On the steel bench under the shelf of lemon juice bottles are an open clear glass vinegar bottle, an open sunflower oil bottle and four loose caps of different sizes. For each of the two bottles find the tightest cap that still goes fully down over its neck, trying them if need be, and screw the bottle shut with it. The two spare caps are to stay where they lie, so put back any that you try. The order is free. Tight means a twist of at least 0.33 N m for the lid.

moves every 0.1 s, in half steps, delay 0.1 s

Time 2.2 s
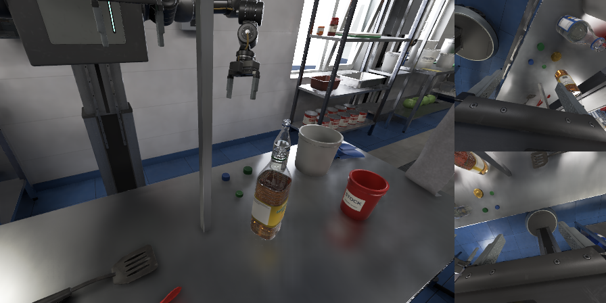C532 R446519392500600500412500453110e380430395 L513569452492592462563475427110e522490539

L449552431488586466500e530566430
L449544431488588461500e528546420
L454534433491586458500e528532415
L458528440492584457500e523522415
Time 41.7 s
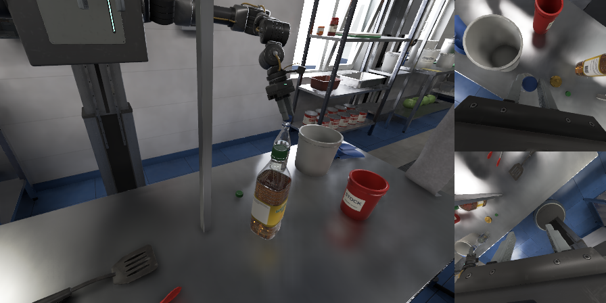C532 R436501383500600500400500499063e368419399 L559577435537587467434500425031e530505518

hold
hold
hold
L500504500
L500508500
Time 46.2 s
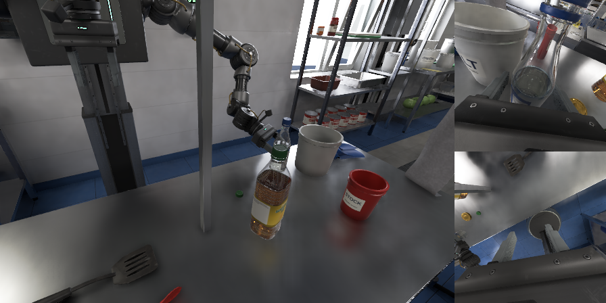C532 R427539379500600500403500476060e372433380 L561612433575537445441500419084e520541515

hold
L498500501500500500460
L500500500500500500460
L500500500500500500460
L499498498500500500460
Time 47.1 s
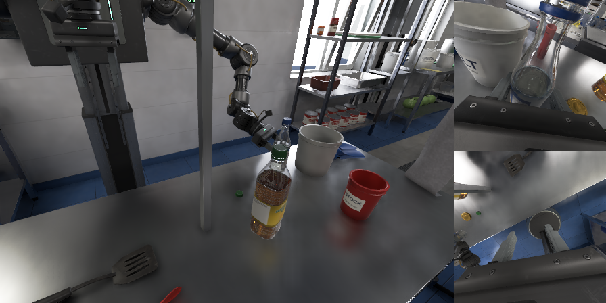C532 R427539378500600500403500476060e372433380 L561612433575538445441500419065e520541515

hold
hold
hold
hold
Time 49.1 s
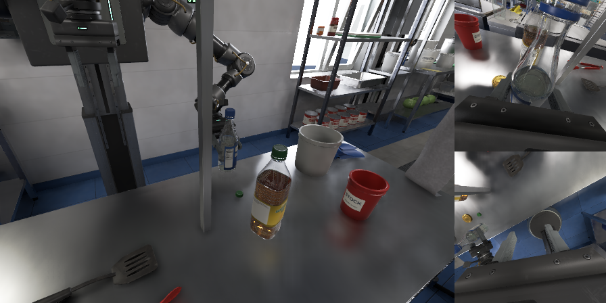C532 R427539379500600500402500479060e372434380 L504596406541538417410500456065e516549508

L389482449498528501500
L390482451497526499500e478534455
L388482452499526498500e477532449
L388484452500526500500
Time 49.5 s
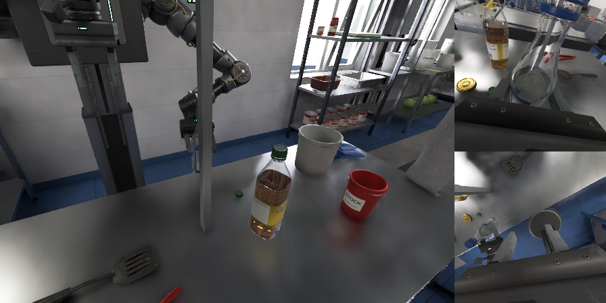C532 R427539379500600500402500479060e372434380 L481593396525537411404500473065e512556500

L390484451500526500500
R498502501 L391484453500526500500
R498510501 L391482453498528501500e478518437
R498520501 L389482454498528501500e478512433
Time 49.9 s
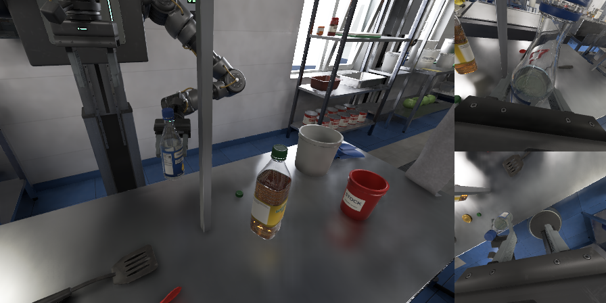C532 R427539378500600500402500479060e372434380 L459591387508538408400500491065e506562489

R498526501 L393484454500526500500e475510430
R500526500 L397484457500524500500e474508433
R498524501 L407486463500522500500
R498518501 L423488470500518500500
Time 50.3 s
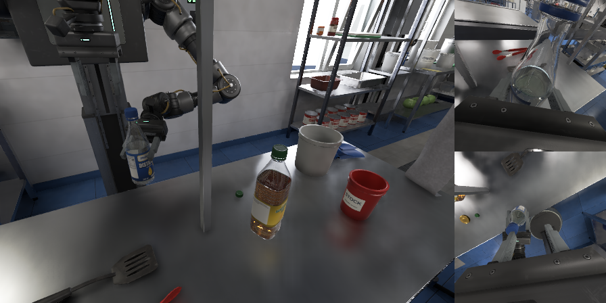C532 R427544378500600500402500479060e374436379 L437588378492537408400500509065e500565475

L446490480500514500500
R499504503 L465492488500510500500
L484494494
hold
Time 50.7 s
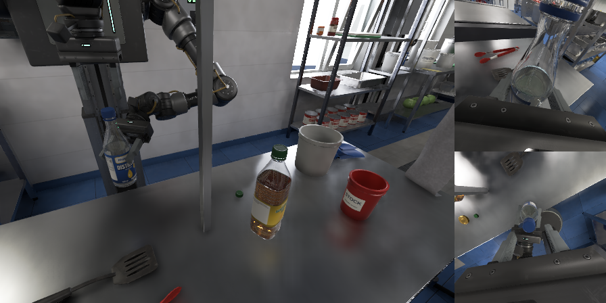C532 R427546378500600500402500479060e375438378 L427587373483538409402500518065e497565467

hold
L498496501
L498496501
hold
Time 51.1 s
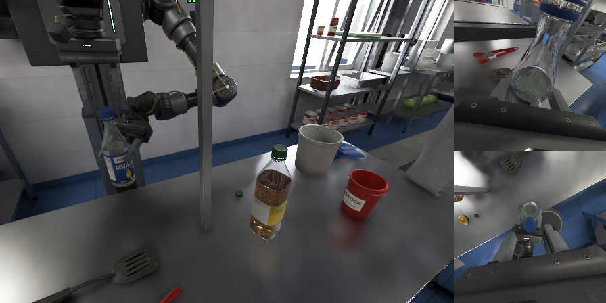C532 R427546379500600500402500479060e375438378 L426587373483538409402500518065e497565466

hold
hold
hold
hold
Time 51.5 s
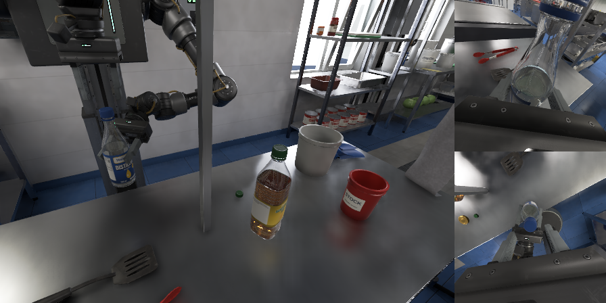C532 R427546378500600500402500479060e375438378 L426587373483538409402500518065e497565466

L500496504
hold
hold
hold
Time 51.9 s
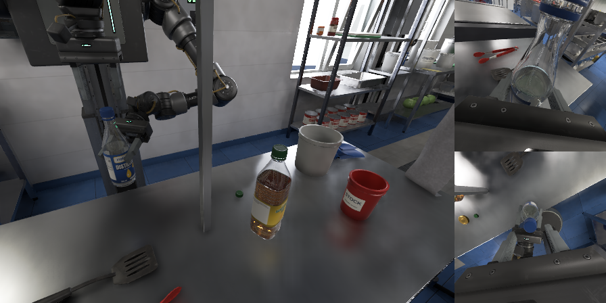C532 R427546378500600500402500479060e375438378 L426587374483538409402500518065e497565466

R498522501500500500488e506520484
R497544499500500500486e509540469
R499548498e513542472
R499538498
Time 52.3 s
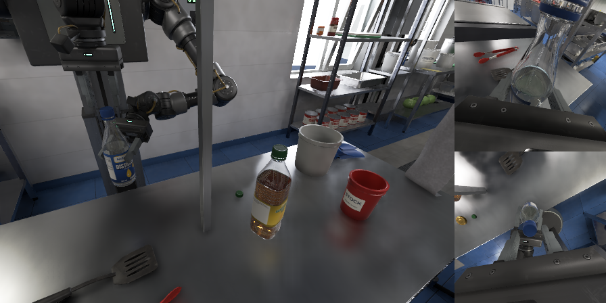C532 R427552378500600500402500479046e376442375 L426587374483538409402500518065e497565466

R498520501
L499496503498500501500
R499498503
R501498502500500500460
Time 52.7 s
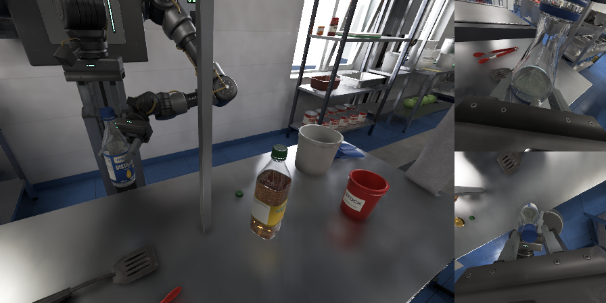C532 R427556378500600500402500479046e377446372 L426587374483537409402500518065e497565466

R500500500500500500460
R500500500500500500460
R498500501500500500466
hold
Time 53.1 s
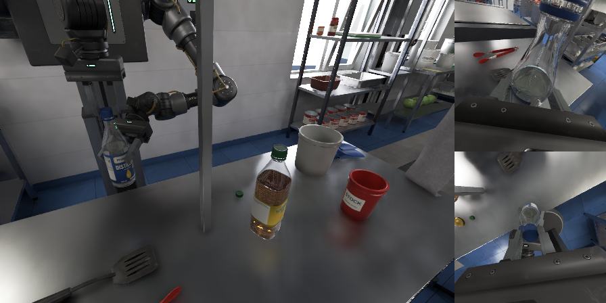C532 R427556378500600500402500479031e377446373 L426587373483538409402500518065e497565466

hold
hold
hold
hold
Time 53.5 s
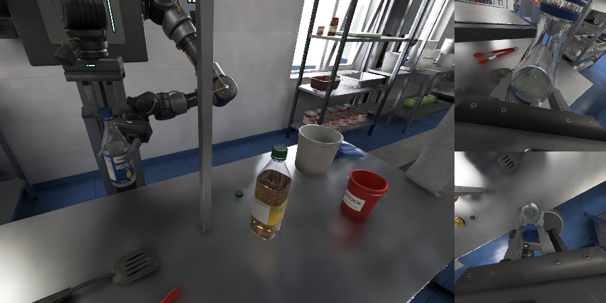C532 R427556378500600500402500479031e377446372 L426587373483538409402501518065e497565466

hold
hold
R498502501500508500500
R498504501500544500500
R498504501500586500500
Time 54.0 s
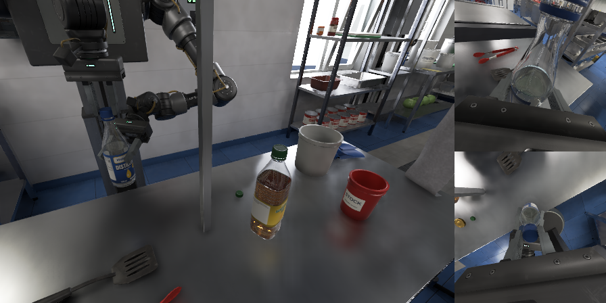C532 R427556378500600500401500484031e377446372 L426587374483538409402501518065e497565466

R498502501500612500500
R498502501500616500500
R498502501500616500500e496520482
R498502501500618500500
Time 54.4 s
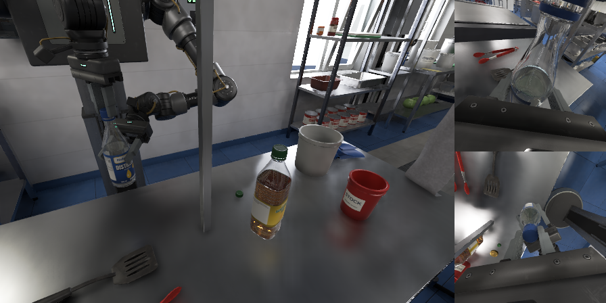C532 R427556378500600500417500555031e376450368 L427587373483537409402500518065e497565467

R500502500500618500500
R500502500500618500500
R500502500500618500500
R500502500500618500500e497522486
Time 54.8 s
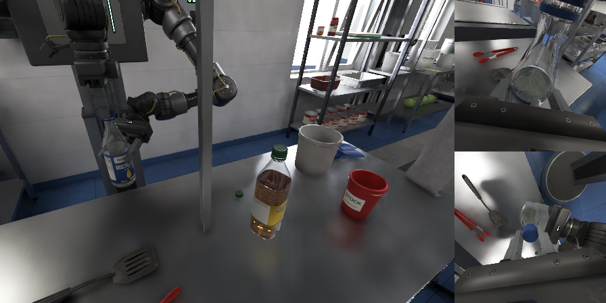C532 R427556378500600500483500599031e375454364 L427587373483538409402500518065e497565466

R500502500500616500500
R500502500500618500500
R499502498498618501500
R499502498498618501500e499520489
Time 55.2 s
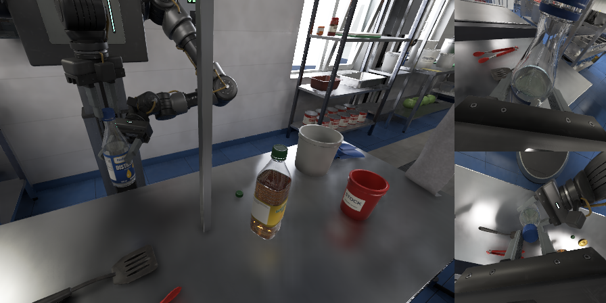C532 R427556379500600501560499580031e374459361 L427587373483538409402500518065e497565466

R499502498498618501500
R499502498498616501500
R497502499500618500500
R497502499500620500500e497520490
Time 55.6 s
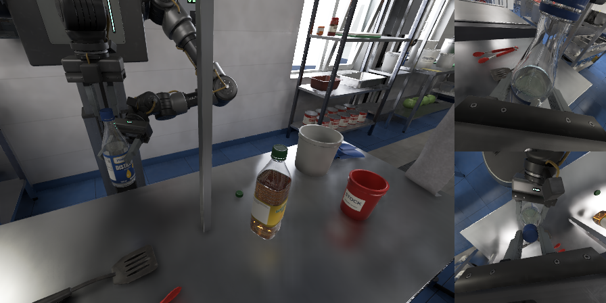C532 R427556379500600501599500511031e373464359 L426587373483538409402500518065e497565466

R497502499498618501500e501500502
R497500499499618503500e504496505
R498500501498618501500e503502501
R498500501498614501500e501496502
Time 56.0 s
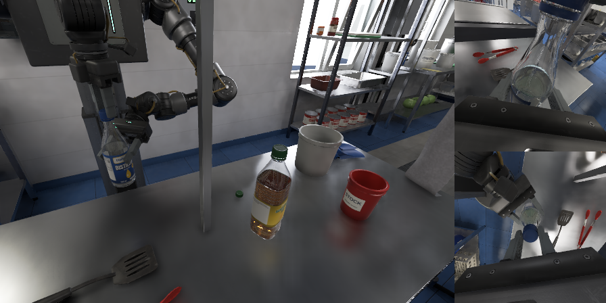C532 R427556378500600501576500435031e373465358 L426587373483538409402500518065e497565466

R497502499500596500500
R497500499500574500500
R499500498500554500500
R499500498500540500500e500500500
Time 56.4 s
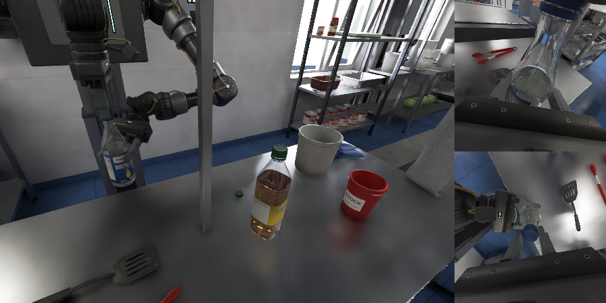C532 R427557378500600500526500403031e373466358 L426587374482538409402501520065e497564466

R499500498498524501500
hold
hold
R497500499
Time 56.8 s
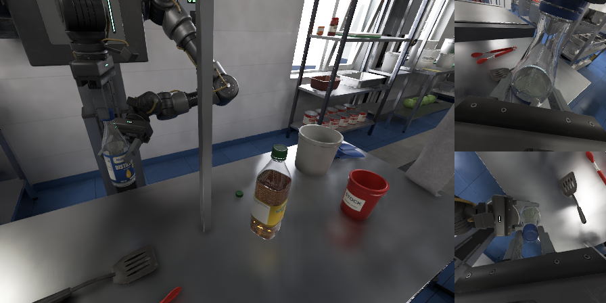C532 R427557378500600500515500401031e373466358 L426587374481538409402501520065e498564466

hold
R497500499500506500515
hold
hold
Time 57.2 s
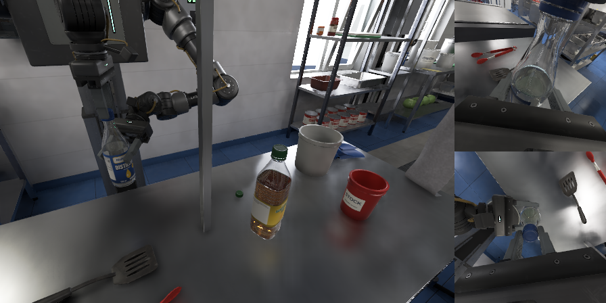C532 R427557378500600501514501401031e373466358 L426587374481538409402501520065e498564466

hold
hold
hold
R501486502500500500512
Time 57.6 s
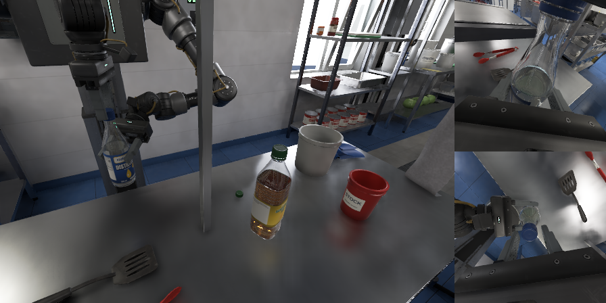C532 R427557378500600500512500401046e373466358 L426587374483537409402500518065e497565467

R501464502
R498442501e489444519
R498428501e485430525
R499432503 L511498508500498500500
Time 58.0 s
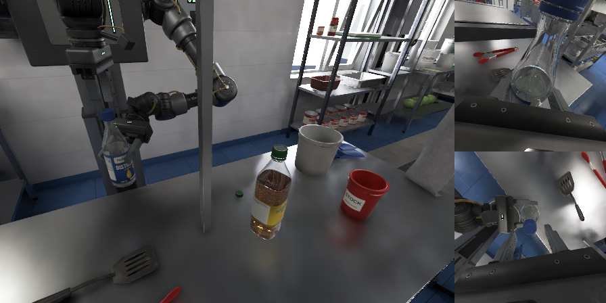C532 R427549378500600500512500401058e372461359 L427587373483537409402500518065e497565467

R499448503 L535500517500492500500
R500468500 L562504528500486500500
L585508537500480500500e523496556
R501496502 L600510545500476500500e527492565
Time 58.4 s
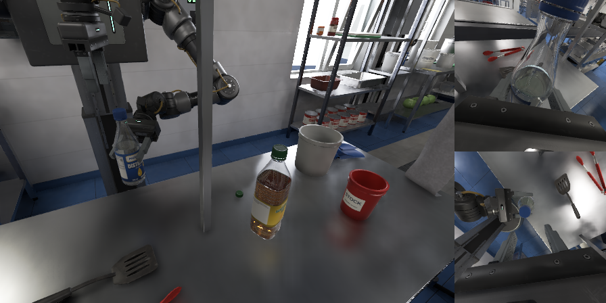C532 R427539378500600500512500401058e369452362 L435588377490538408401500511065e499565471

L609510550500474500500e527490569
L615512553500472500500e529486573
L614512551497472499500e527482569
L614510551497472499500e524476564
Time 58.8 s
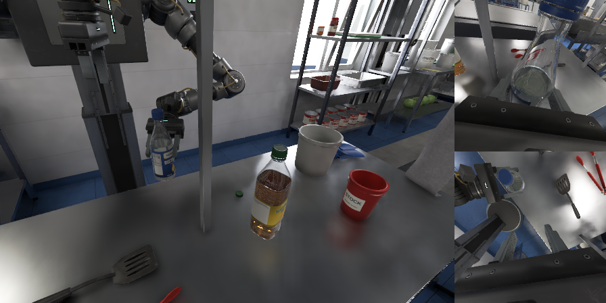C532 R427539378500600500512500401058e369452363 L458591387506538408400500493065e505563485

L614512551500472500500
L615512553500472500500
L615512553500472500500
L615510553500472500500
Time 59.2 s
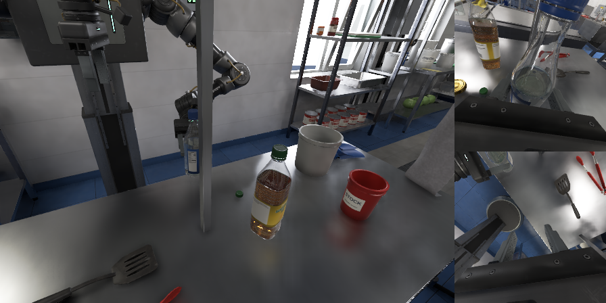C532 R427539378500600500512500401058e369452362 L481593397524537410403500474065e511557498

L615510553500472500500e524462540
L615510553499472498500e522462536
L613510554499472498500e518464533
L614510556500472500500
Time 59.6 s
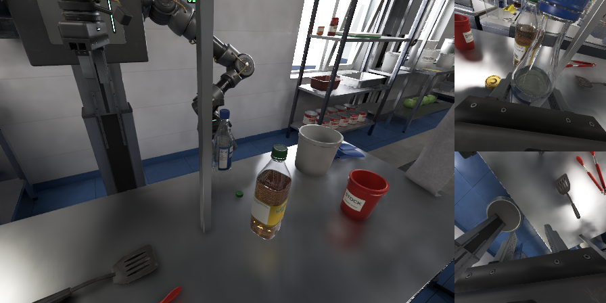C532 R427539378500600500512500401058e369452362 L505596407541537417410500456065e516549507

L612510557502472499500
L611510555502472499500
L608510554500472500500
L603510552500474500500
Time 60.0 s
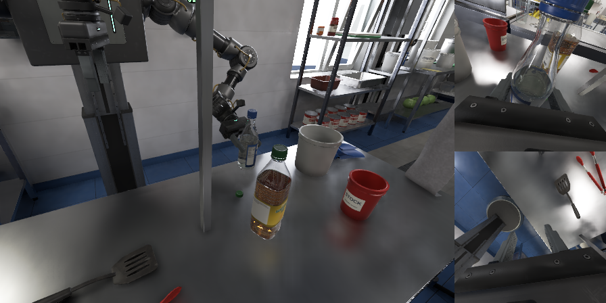C532 R427539378500600500512500401058e369452362 L528599418556538426421500439065e519542513

L598510550500476500500
L589510546500478500500
L581510543499478498500e508484503
L570514539502480499500
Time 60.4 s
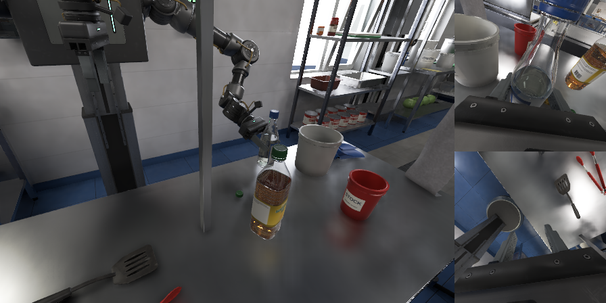C532 R427539378500600500512500401058e369452362 L549602427568538437432499427065e521537517

L562516532502484499500
L547520524502488499500
L528524516500492500500
L511524508
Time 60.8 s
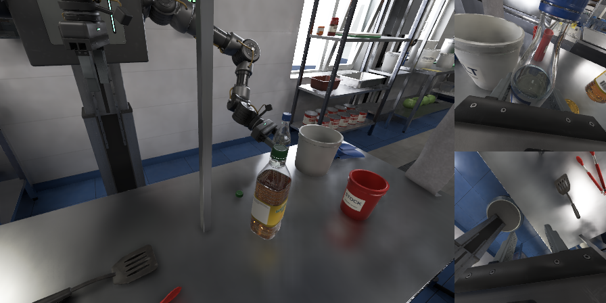C532 R427539378500600500512500401058e369452362 L561607433574538444440500420065e521536517

L502524504
L496518502
hold
L497500499499500498520
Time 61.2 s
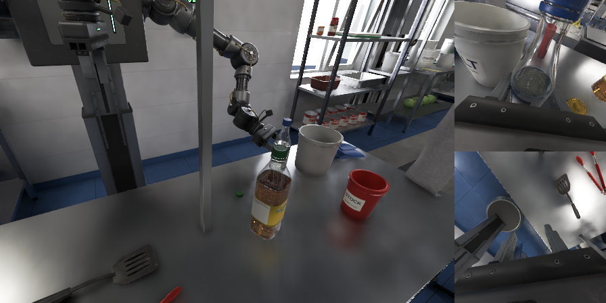C532 R427539378500600500512500401058e369452362 L562612433575538445441500419065e520540515

L497500499
hold
hold
hold
